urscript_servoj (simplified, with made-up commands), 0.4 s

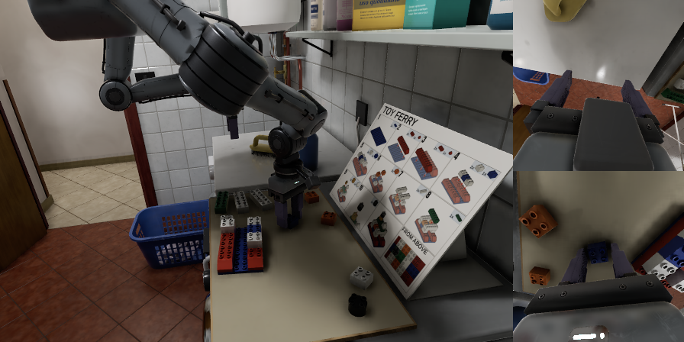R joints 42 37 -81 87 -64 -34 5, 378 -197 32, 0 1 -100, -84 -55 0, 45. L joints -24 0 2 124 2 -100 -4, 293 260 137, 0 0 -100, 0 -100 0, 94. Torso joints 642. Base. Camera 205 -878 474, 13 91 -40, 98 -17 -7
right: servoj([0.7379, 0.6540, -1.4128, 1.5258, -1.1086, -0.6002, 0.0895])
right: rq_move(133)
left: servoj([-0.4122, -0.0059, 0.0322, 2.1620, 0.0415, -1.7500, -0.0725])
left: rq_move(0)
set_torso([0.642])
set_base([0.000, 0.000, 0.0000])

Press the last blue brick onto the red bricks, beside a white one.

right: servoj([0.7348, 0.6500, -1.4155, 1.5148, -1.0977, -0.6000, 0.0795])
right: rq_move(241)
set_base([0.000, 0.000, -0.0001])
